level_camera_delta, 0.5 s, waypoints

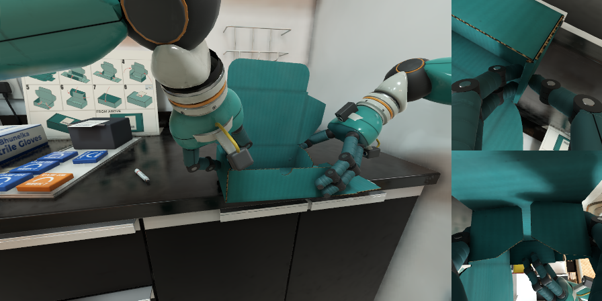R 154 152 318, -73 67 -11, 15 0 -99, 107, tips 0 -61 146, 12 63 147, -12 63 147. L -8 124 286, 13 77 62, -87 39 -30, 7, tips 0 10 143, 12 -11 145, -12 -15 147. Base. Head -3 20. Camera 181, 0 34 94, 100 0 0

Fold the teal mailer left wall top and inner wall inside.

R501502500500500499485t500526501i500481502m500479502 L500497498540491502493t500497499i500501500m500512495 B500500500
